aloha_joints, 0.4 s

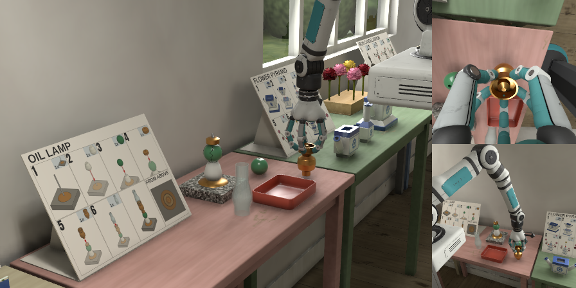R joints 30 57 102 0 22 -160, 493 -253 103, 0 0 -100, -64 77 0, 44, tips 0 -31 146, 29 -9 146, 17 25 146, -17 24 146, -29 -10 146. Torso joints 891. Camera -245 1483 687, 50 -81 -29, -85 -52 -1
[0.529, 0.994, 1.774, -0.004, 0.376, -2.789, 0.28, 0.000, -0.031, 0.146, 0.029, -0.009, 0.146, 0.017, 0.025, 0.146, -0.017, 0.024, 0.146, -0.029, -0.010, 0.146, 0.891]

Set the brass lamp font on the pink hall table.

[0.529, 1.024, 1.757, -0.011, 0.360, -2.782, 0.19, 0.000, -0.015, 0.138, 0.006, 0.000, 0.134, 0.005, 0.004, 0.134, -0.004, 0.005, 0.135, -0.007, -0.005, 0.135, 0.890]
